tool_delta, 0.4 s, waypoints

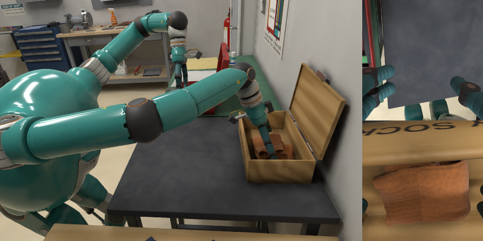R 230 443 597, 38 92 -6, 14 1 99, 126, tips 0 -75 145, 12 75 146, -12 74 146. L -30 340 837, -3 95 -30, -12 -30 -95, 65, tips 0 42 145, 12 -41 147, -12 -41 146. Base. Camera 1343, -4 50 87, 100 9 0

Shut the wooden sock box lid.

R489500427500500501500t500500500i500499500m500500500 L500499499501500501501t500500500i500500500m500500500 B500500500
